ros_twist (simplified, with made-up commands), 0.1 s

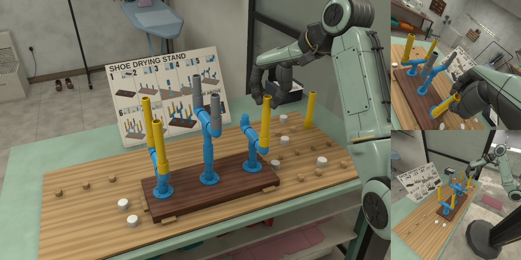R 472 -38 303, 9 2 -100, 96 25 10, 15, tips 20 40 148, 32 73 149, 9 74 149, -13 51 68. Base. Camera -80 436 695, 75 -37 -55, -47 -88 -6

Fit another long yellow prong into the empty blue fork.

twist: {linear: {x: 0.005, y: 0.001, z: 0.023}, angular: {x: 0.00, y: 0.00, z: 0.00}}
gripper: {position: 0.014}
thumb: {thumb_x: 0.000, thumb_y: -0.016, thumb_z: -0.005}
index: {index_x: 0.000, index_y: 0.000, index_z: 0.000}
middle: {middle_x: 0.000, middle_y: 0.012, middle_z: 0.004}
ring: {ring_x: 0.000, ring_y: 0.000, ring_z: 0.000}
cmd_vel: {linear: {x: 0.000, y: 0.000}, angular: {z: 0.00}}
